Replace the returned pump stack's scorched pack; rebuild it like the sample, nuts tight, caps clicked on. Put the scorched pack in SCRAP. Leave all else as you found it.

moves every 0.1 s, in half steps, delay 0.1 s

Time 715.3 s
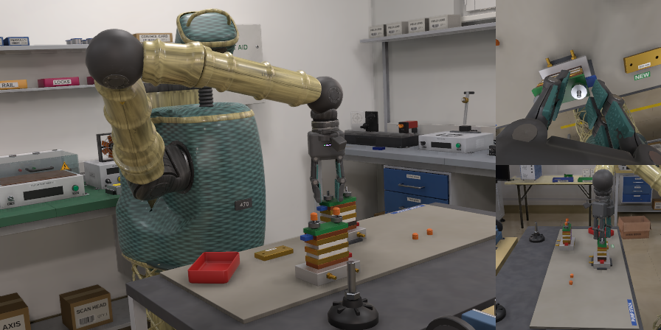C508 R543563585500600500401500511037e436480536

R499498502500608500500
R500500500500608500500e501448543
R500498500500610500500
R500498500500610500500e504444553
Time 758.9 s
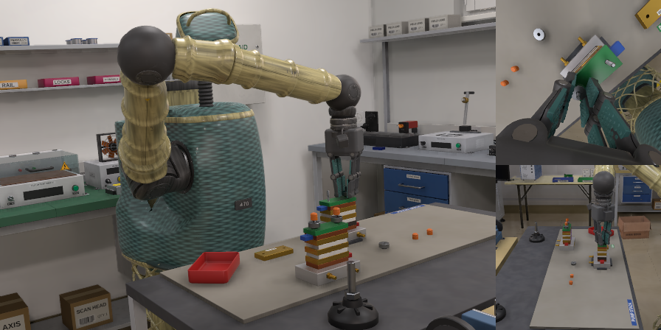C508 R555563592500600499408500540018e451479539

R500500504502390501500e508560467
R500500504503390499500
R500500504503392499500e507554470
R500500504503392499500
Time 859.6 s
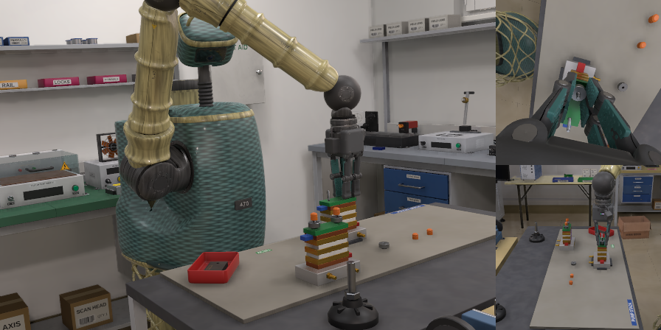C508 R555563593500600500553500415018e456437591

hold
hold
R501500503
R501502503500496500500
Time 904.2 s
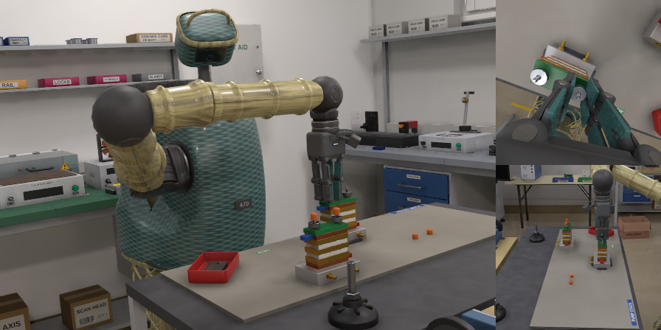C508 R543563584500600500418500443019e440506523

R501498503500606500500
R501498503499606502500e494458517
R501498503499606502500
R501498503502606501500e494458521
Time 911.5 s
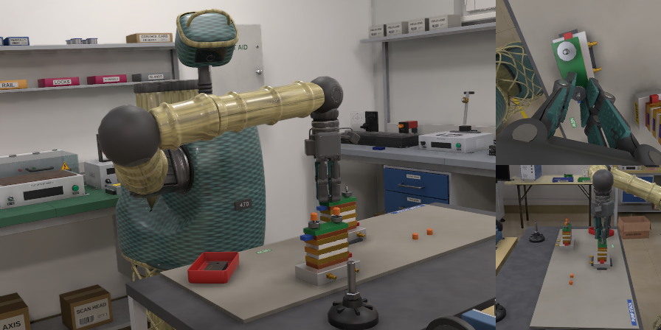C508 R543563584500600500504500400018e442516519

R502500501500544500500
R502500501500572500500e493478506
R502500501500592500500e493474508
R502500501500602500500e492468510
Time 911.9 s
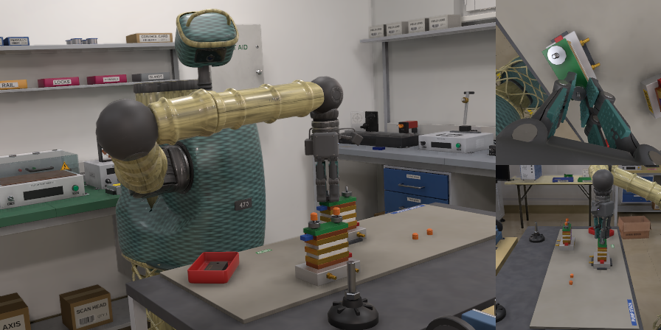C508 R543563584500600500481500402018e442513520

R502500501500606500500
R502500501500608500500e491462514
R502500501499608502500
R502500501499608502500e494462515
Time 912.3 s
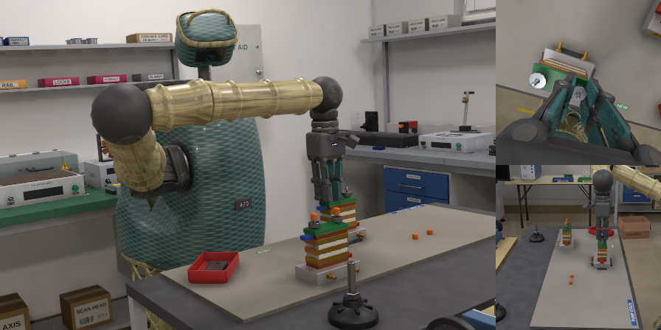C508 R543563584500600500412500452018e439505523

R502498501500608500500
R502498501500608500500e494460517
R502498501500606500500
R502498501500606500500e494456521
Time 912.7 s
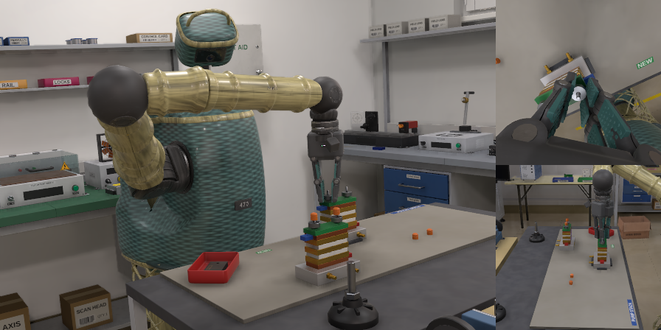C508 R543563584500600500405500531018e438497526

R502498501499608502500
R502498501499608502500e497456525
R502498501500606500500
R502498501500606500500e495454530
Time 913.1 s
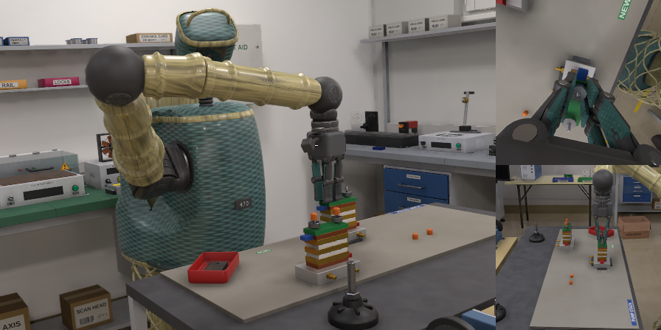C508 R542563584500600500457500590018e436487531

R502498501500608500500
R502498501500608500500e498450533
R502498501499606502500
R503498499502606501500e502448541
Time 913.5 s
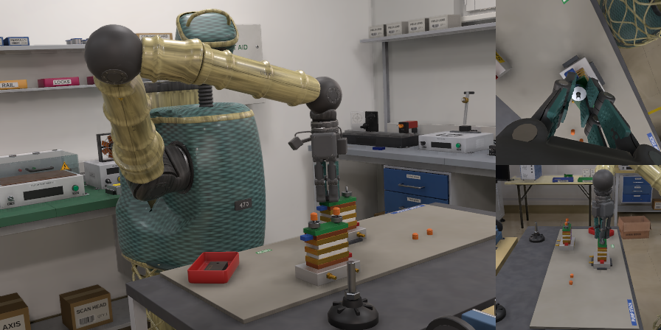C508 R542563584500600500536500593018e435476538

R502498501500608500500e501448543
R503498499500608500500
R503498499499606502500e505442555
R503498499499606502500e506446558
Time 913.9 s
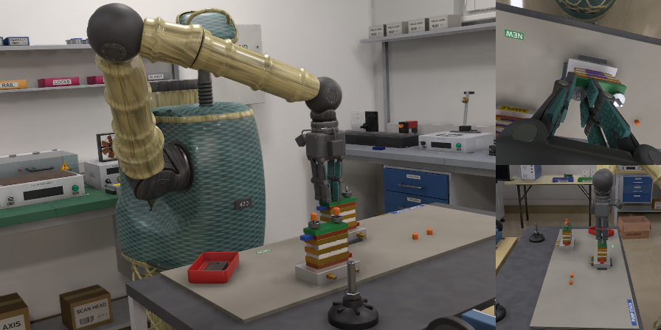C508 R542563585500600500593499537018e436464548

R503498499500608500500e509442563
R503498499500608500500e513440569
R503498499499606502500e516440576
R503498499499594502500e518448573
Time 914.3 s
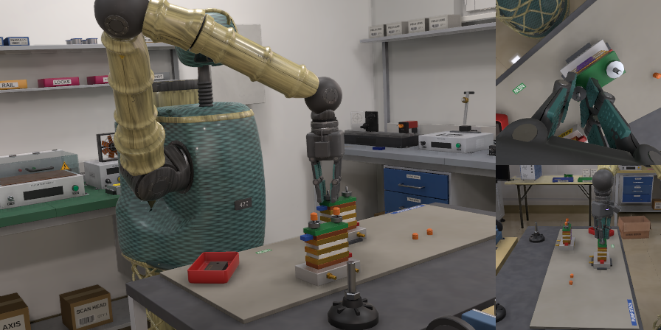C508 R542563585500600501591500458018e437452561

R503498499499574502500
R503498499498546499500e511474540
R503498499498520499500
hold
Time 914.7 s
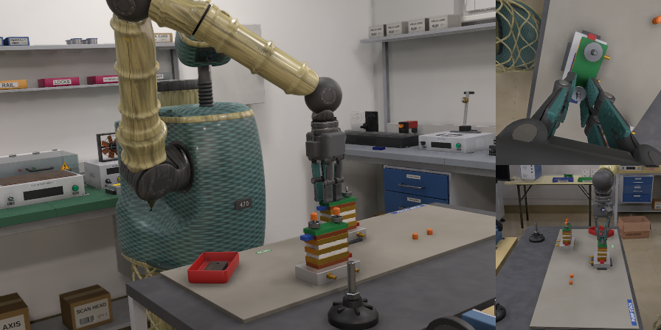C508 R542563585500600500555500416018e440444573

hold
R503498499500498500519
hold
hold
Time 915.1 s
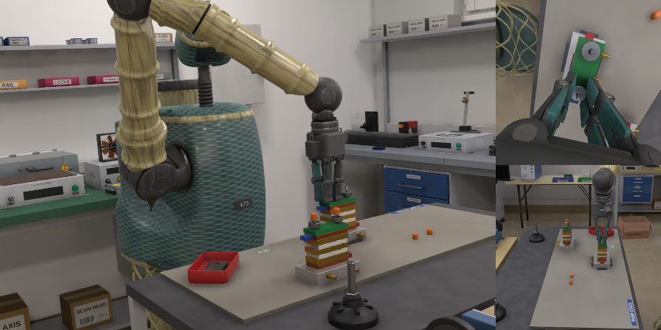C508 R542563585500600500553500415019e440443574

hold
R500500500498494499500
R500500500498470499500
R499498502500442500500e490532453
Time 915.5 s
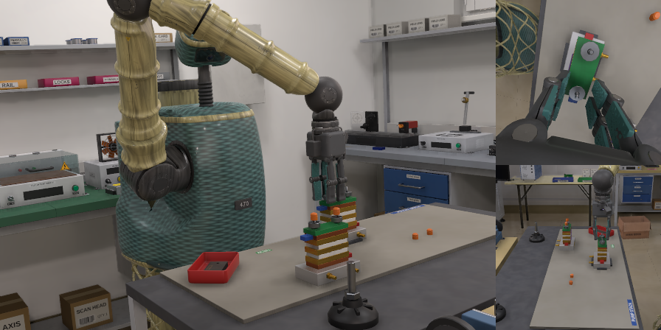C508 R543563584500600500554500416037e440443574

R500500500500416500500e485548431
R501502498500400500500e487556425
R502500501500394500500e489560427
R501500503500394500500e491560433
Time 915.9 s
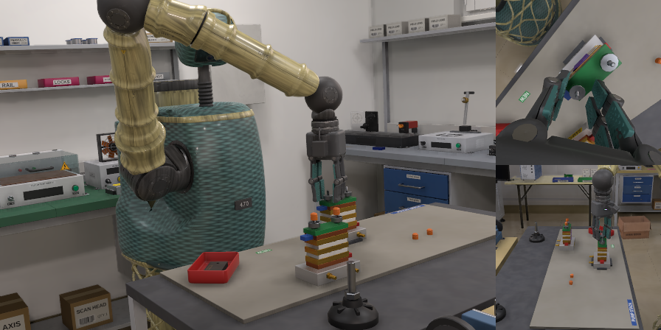C508 R543563584500600500592500461037e437452561

R499500502500394500500e493560438
R499500502500394500500
R500502500500394500500e497556450
R500502500500394500500e499558451
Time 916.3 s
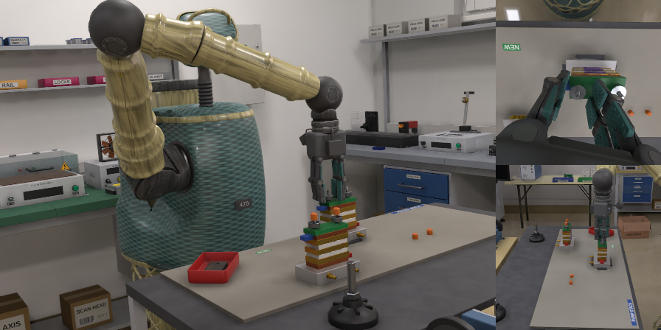C508 R543563584500600500592500540037e436465548

R500500500500394500500e500556455
R501500503500394500500
R501500503500394500500e503552463
R500500500500394500500
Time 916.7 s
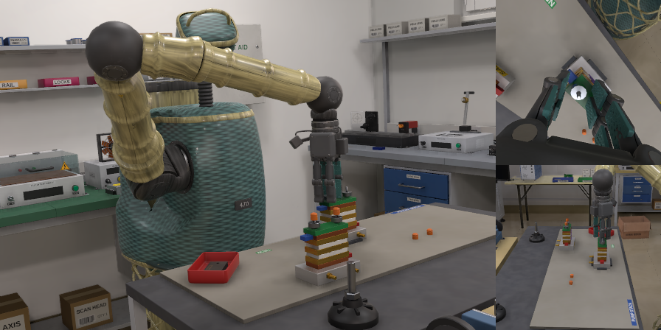C508 R543563584500600500535500594037e436477538

R500502500501392498500e503550469
R499500502501392498500e505552470
R500502500500394500500
R500502500500394500500e508544477
